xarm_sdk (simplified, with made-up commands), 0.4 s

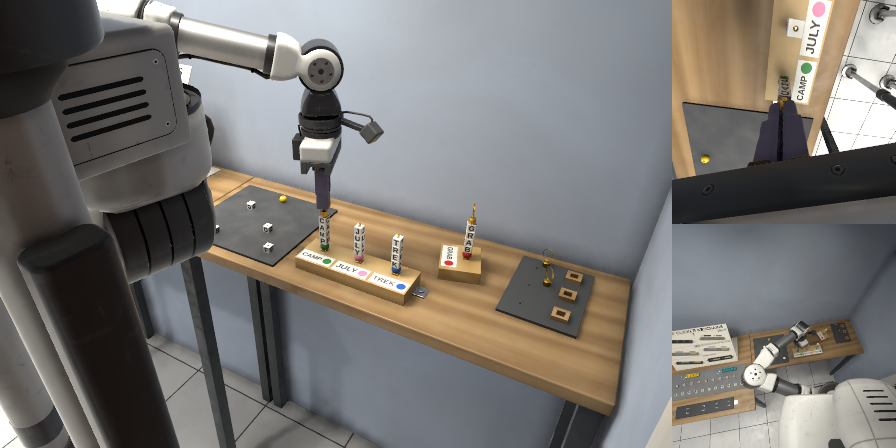R 600 96 925, 0 0 -100, -87 -50 0, 2. Base. Camera 50 -386 1323, 66 54 -52, 63 -77 -1
arm.set_servo_cartesian([599.5, 95.6, 925.4, 179.8, -0.1, -59.9])
arm.set_gripper_position(13)
base.move(0.0, 0.0, 0.0)

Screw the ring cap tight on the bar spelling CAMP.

arm.set_servo_cartesian([598.6, 95.7, 925.4, 179.6, -0.2, -72.0])
arm.set_gripper_position(0)
